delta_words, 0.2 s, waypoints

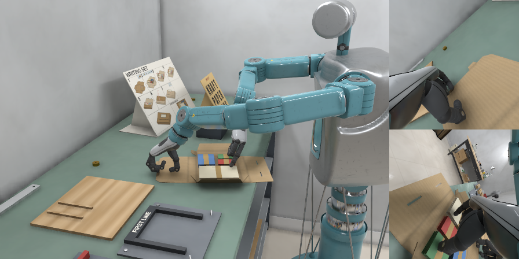R 123 554 1197, -35 94 0, 0 0 -100, 50, tips 15 3 124, 15 90 125, 6 44 74. L -105 578 1131, 7 100 0, 99 -7 -8, 19, tips 16 -23 107, 17 -70 108, 6 -44 74. Base. Camera 583, 0 35 94, 100 1 0

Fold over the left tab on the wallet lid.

R down 4 away 1 tipaway 0 close 3t503502500i500500501m500500500 L left 11 up 23 away 34 tipnear 1 cw 1 tipright 4 close 1t500500500i500500499m500500500 B500500500
